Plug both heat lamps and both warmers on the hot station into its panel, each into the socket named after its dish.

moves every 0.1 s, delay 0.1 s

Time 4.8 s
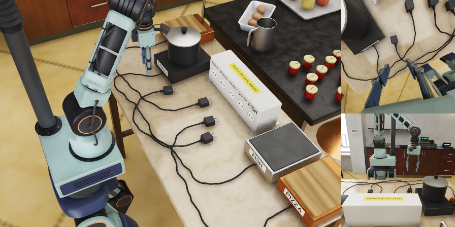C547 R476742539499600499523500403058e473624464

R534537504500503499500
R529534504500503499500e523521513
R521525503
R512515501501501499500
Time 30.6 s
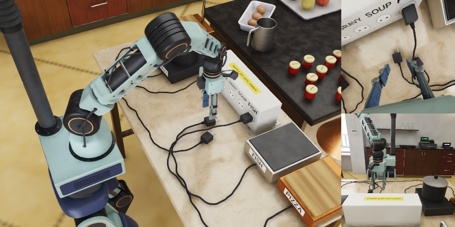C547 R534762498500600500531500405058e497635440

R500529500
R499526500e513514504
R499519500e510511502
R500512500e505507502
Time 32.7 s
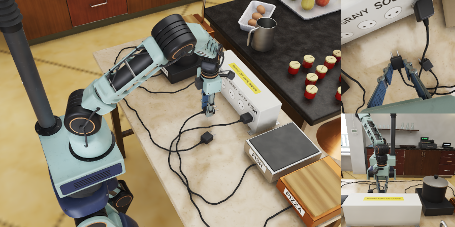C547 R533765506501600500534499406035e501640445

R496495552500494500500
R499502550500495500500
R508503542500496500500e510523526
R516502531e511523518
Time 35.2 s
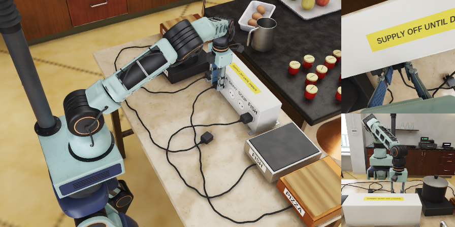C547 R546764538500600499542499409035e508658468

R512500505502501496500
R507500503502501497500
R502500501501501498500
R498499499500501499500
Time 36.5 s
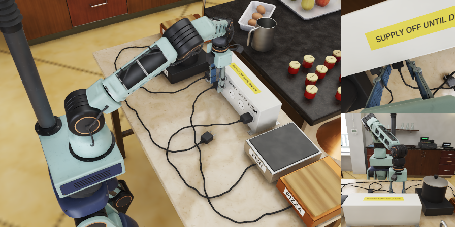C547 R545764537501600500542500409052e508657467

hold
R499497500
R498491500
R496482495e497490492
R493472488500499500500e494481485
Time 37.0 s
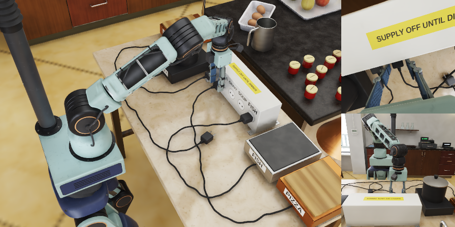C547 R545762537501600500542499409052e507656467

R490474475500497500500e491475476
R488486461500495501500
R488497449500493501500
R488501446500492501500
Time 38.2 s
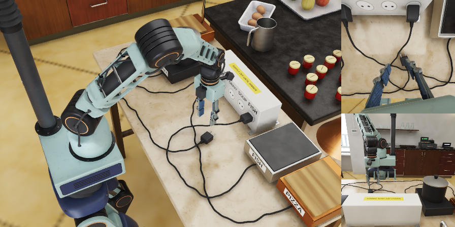C547 R531757482500600500566500425052e491631426

R497503487e496498494
R498501495e499499498
Re501500500
hold
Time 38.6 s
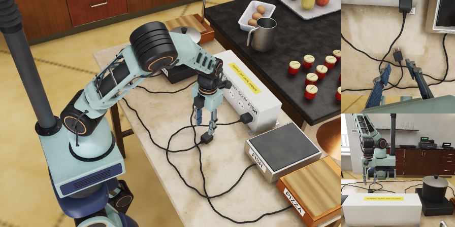C547 R529758475501600500568500427052e489630423

hold
R501505500
R502511500
R503521501
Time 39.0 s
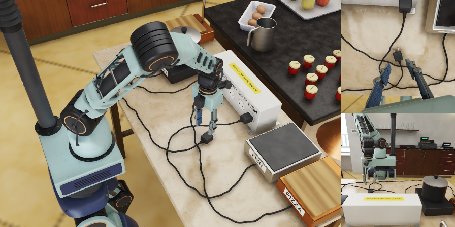C547 R529759475500600500568499427052e490630423

R503528501500501500500
R502529500
R501526500
R500518500
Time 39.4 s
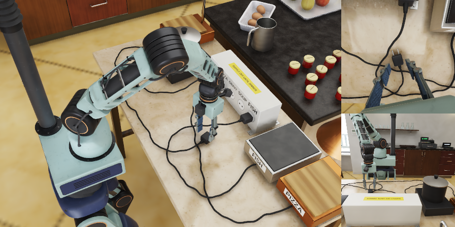C547 R530770475500600500568500426052e497636425

R500512500
hold
R500502499
hold
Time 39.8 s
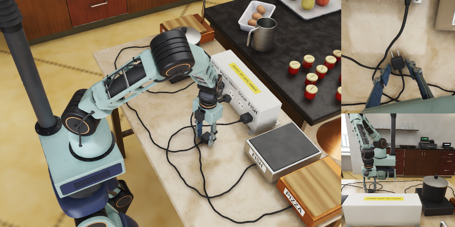C547 R530776476500600500568500426052e500639427

hold
R500499500500500500460
R500499500500500500460
R500500500500500500460
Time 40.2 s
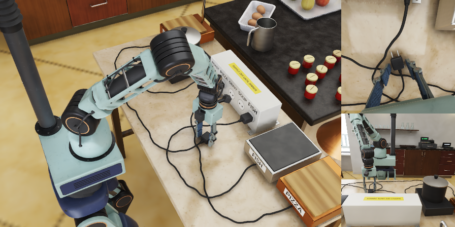C547 R530776475500600500568500426052e500639427

R500500500500500500460
R500500501500500500490
R500500501500500500490
R500499500500500500490
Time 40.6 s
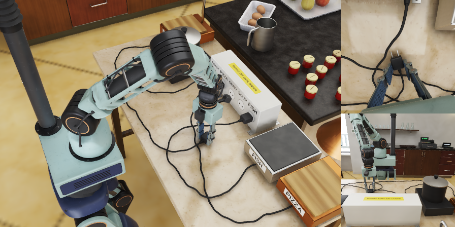C547 R530776475500600500568500426035e500639427

R500494499
R500485498
R499471497
R499460498500501500500e477481487
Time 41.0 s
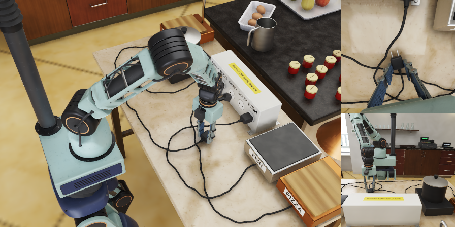C547 R531773475500600500568500426035e498637426

R501457510500504500500
R504463525500507501500
R506479542500508501500
R508492552500510500500
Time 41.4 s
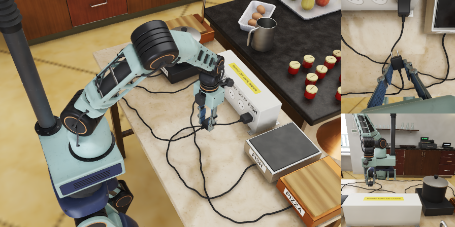C547 R531756479501600500563500423035e490630425

R508500555500511500500
R509501555500510499500
R512507552501509499500e520522534
R516514546501509499500e521526531
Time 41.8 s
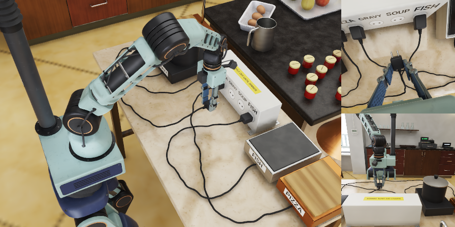C547 R534754502500600499551499414035e497635440

R521521532501506499500
R523524519501503499500
R519517509
R514507504
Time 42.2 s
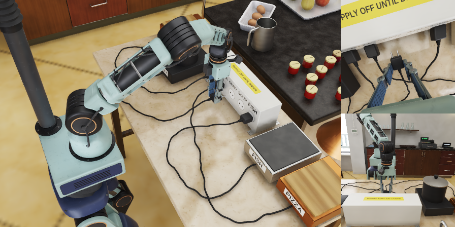C547 R542762517500600499543499410035e506647452

R507501502
R502500500
hold
R500499499500501500500
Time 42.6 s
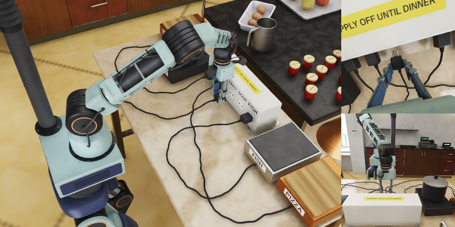C547 R546764519500600500543499410035e507649453

hold
R500500500
hold
R503500502
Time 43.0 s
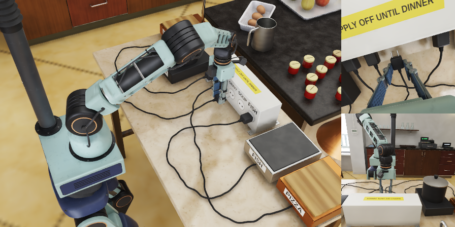C547 R546764518501600500542499409035e507649453

R505500503
R506500503
R507500503500499500500
R507500504
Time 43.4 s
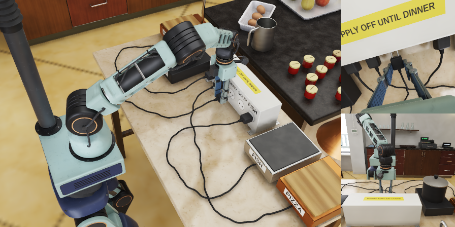C547 R548764519500600499542499409035e508650454

R507500504
R508500504
R510500505
R512499506501500499500
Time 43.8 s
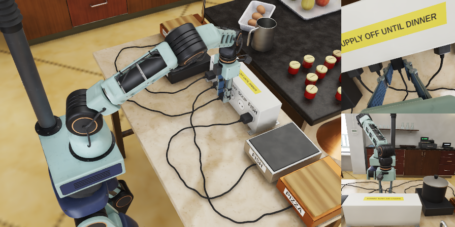C547 R551764521500600499543499410035e509653456

R512499506501500498500
R512499506501500497500
R513499506502500496500
R514499507
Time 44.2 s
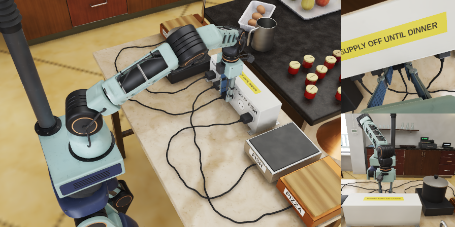C547 R554764522500600499543499410035e510655457

R515499507
R512499506
R507499504502500497500e500498496
R502499501501500498500
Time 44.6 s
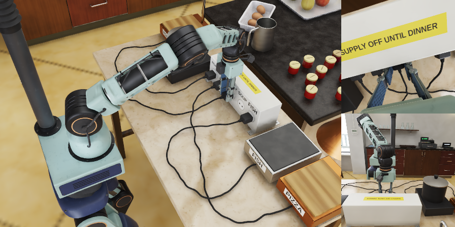C547 R554764522500600499543499410035e510656458

R498499499501500499500
R497499499
hold
hold
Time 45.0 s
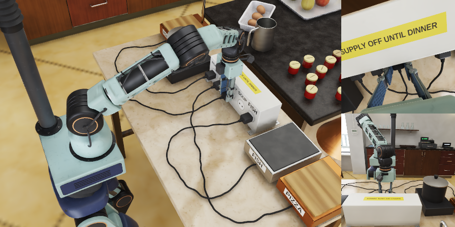C547 R554764522501600500543500410035e510655456

R497499499499500500523
hold
hold
hold
hold
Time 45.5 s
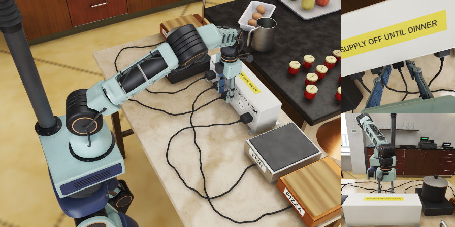C547 R553764522501600499543499410057e510654456

hold
R500497500
R499492499
R496481498
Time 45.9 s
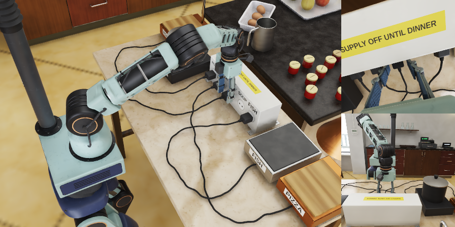C547 R553763522501600499543499410058e510654456

R491470496
R483464492
R472464488e479468481
R466469485
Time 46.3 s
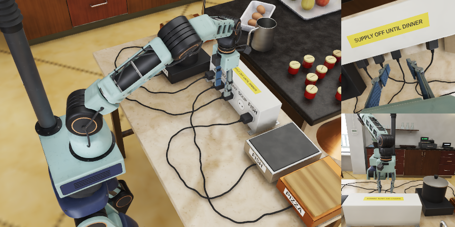C547 R547750519501600499543499410058e505646453

R466474484500500501500
R472482487
R481488491
R490494496
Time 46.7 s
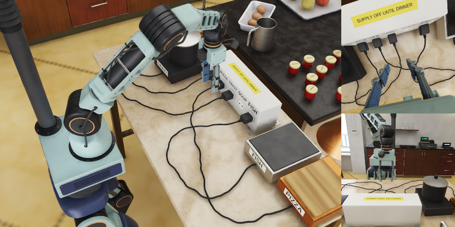C547 R534740513501600500543499410058e494633445

R496498498
hold
hold
hold
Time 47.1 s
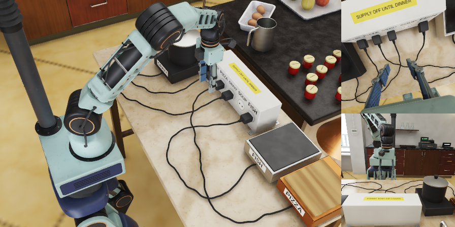C547 R532739512501600499543499410058e492631444

hold
hold
hold
hold
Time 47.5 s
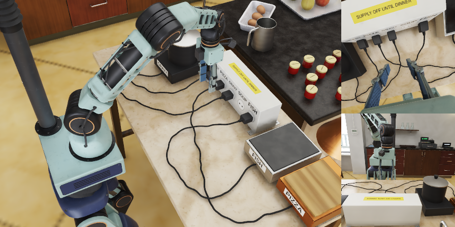C547 R532739512500600499543499410058e492631444

hold
hold
hold
hold
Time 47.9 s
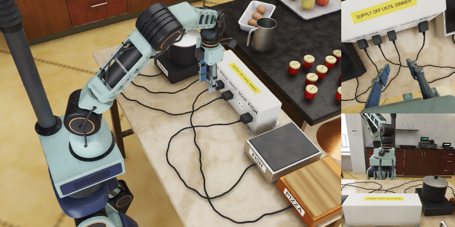C547 R532739512500600499543499410058e492631444

done
